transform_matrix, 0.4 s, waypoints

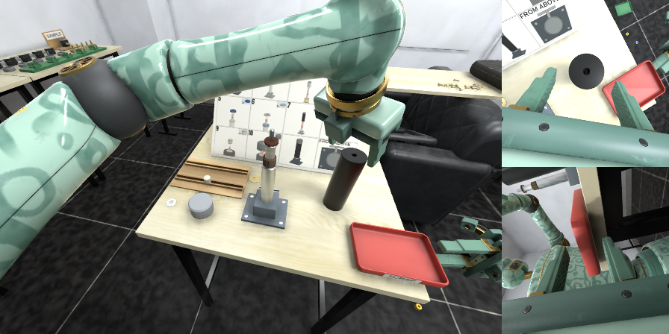R 475 -322 792, -13 99 0, -1 0 -100, 44. L 566 -123 959, 33 -33 -89, -71 -71 0, 72. Base. Head 9 43. Camera 241 13 1186, 73 12 -68, 16 -99 0
right matrix: 0.991 -0.015 -0.131 0.475 0.131 -0.002 0.991 -0.322 -0.015 -1.000 0.000 0.792; gripper: 0.044
left matrix: 0.629 -0.707 0.325 0.566 -0.625 -0.708 -0.330 -0.123 0.463 0.004 -0.886 0.959; gripper: 0.072
base: 0.000 0.000 0.000
head: 0.165 0.743

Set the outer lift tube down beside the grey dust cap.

right matrix: 0.991 -0.015 -0.136 0.474 0.136 -0.001 0.991 -0.298 -0.015 -1.000 0.001 0.793
left matrix: 0.758 -0.515 0.399 0.564 -0.456 -0.857 -0.241 -0.129 0.466 0.001 -0.885 0.949
